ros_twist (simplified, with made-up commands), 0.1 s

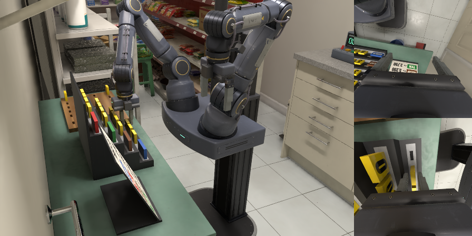R 360 -108 69, 0 0 -100, -99 10 0, 26. L 241 361 331, 0 0 -100, 0 100 0, 110. Base. Camera 788 1098 724, -44 -78 -45, -87 49 0

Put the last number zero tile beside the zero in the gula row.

right_twist: {linear: {x: 0.001, y: -0.011, z: 0.091}, angular: {x: 0.00, y: 0.00, z: 0.00}}
right_gripper: {position: 0.026}
left_twist: {linear: {x: 0.000, y: 0.000, z: 0.000}, angular: {x: 0.00, y: 0.00, z: 0.00}}
left_gripper: {position: 0.110}
cmd_vel: {linear: {x: 0.000, y: 0.000}, angular: {z: 0.00}}
